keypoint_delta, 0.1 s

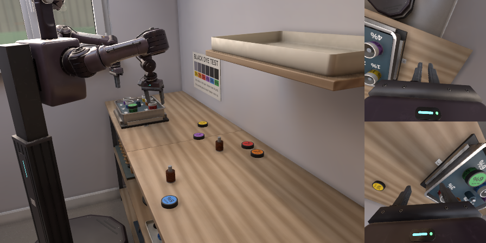R -167 448 1602, 8 98 19, -91 0 41, 75. L -446 440 1997, 0 100 0, -55 0 84, 15. Base. Camera 587, -2 33 94, 100 6 0

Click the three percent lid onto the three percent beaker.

R544504477503498495509499507 L500500500 B500500500
